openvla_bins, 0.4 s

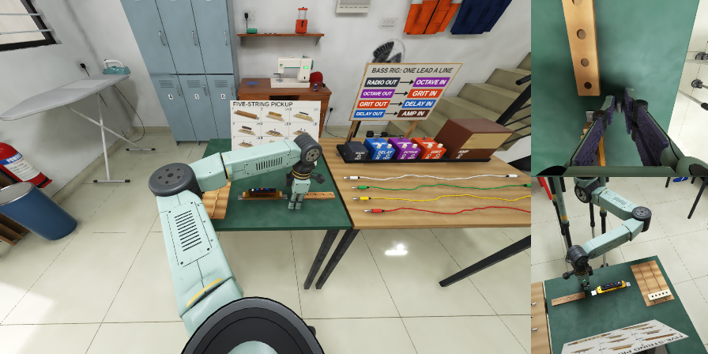R 112 98 687, -4 74 67, 1 67 -74, 16. Base. Camera 549, 0 -74 -67

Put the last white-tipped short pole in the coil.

131 128 128 128 126 130 34 128 128 128
